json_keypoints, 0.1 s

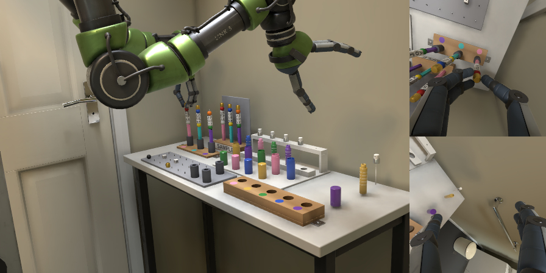R 578 -348 300, 78 -24 -58, 47 -39 79, 126, tips 0 -75 146, 12 74 147, -12 74 147. L 652 366 169, 0 -1 -100, -19 98 -1, 12, tips 0 15 145, 12 -15 147, -12 -13 146. Base. Camera -174 -952 416, 55 80 -24, 81 -58 -7
{"right": {"points": [484.6, -320.0, 368.9, 544.4, -319.8, 241.7, 612.6, -376.7, 357.7], "thumb": [0.0, -74.9, 145.6], "index": [11.5, 73.7, 146.7], "middle": [-11.5, 73.7, 146.7]}, "left": {"points": [651.7, 366.8, 289.4, 648.7, 381.3, 169.3, 654.8, 350.0, 169.6], "thumb": [0.0, 15.0, 145.2], "index": [11.5, -15.4, 146.6], "middle": [-11.5, -12.7, 145.8]}, "base": [0.0, 0.0, 0.000]}

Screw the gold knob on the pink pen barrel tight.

{"right": {"points": [484.5, -320.0, 368.9, 544.3, -319.7, 241.8, 612.5, -376.7, 357.7], "index": [11.5, 73.6, 146.8], "middle": [-11.5, 73.6, 146.8]}, "left": {"points": [650.9, 365.4, 289.8, 639.9, 377.2, 169.8, 661.7, 353.5, 169.8], "thumb": [0.0, 14.9, 145.1], "index": [11.5, -14.5, 146.7], "middle": [-11.5, -13.5, 146.2]}, "base": [0.0, 0.1, 0.000]}
